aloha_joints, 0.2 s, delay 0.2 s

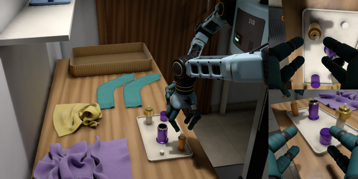R joints 1 58 -54 122 10 5 112, 363 -37 845, 49 85 -21, 87 -50 0, 49, tips 19 -32 131, 19 32 131, -19 32 131, -19 -32 131. L joints 104 50 -118 118 -90 71 69, 406 179 882, 0 0 -100, 100 5 0, 29, tips 19 23 131, 19 -23 131, -19 -23 131, -19 23 131. Torso joints 678. Base. Camera 676 950 1466, -12 -87 -48, -99 15 -3
[1.824, 0.870, -2.060, 2.065, -1.564, 1.239, 1.205, 0.26, 0.019, 0.023, 0.131, 0.019, -0.023, 0.131, -0.019, -0.023, 0.131, -0.019, 0.023, 0.131, 0.023, 1.015, -0.941, 2.128, 0.177, 0.092, 1.955, 0.44, 0.019, -0.032, 0.131, 0.019, 0.032, 0.131, -0.019, 0.032, 0.131, -0.019, -0.032, 0.131, 0.678, 0.000, 0.000, 0.000]

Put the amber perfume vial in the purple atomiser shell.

[1.762, 0.829, -2.092, 2.020, -1.619, 1.176, 1.219, 0.26, 0.019, 0.023, 0.131, 0.019, -0.023, 0.131, -0.019, -0.023, 0.131, -0.019, 0.023, 0.131, 0.023, 1.011, -0.943, 2.121, 0.175, 0.096, 1.953, 0.44, 0.019, -0.033, 0.131, 0.019, 0.032, 0.131, -0.019, 0.032, 0.131, -0.019, -0.032, 0.131, 0.680, 0.000, 0.000, 0.000]
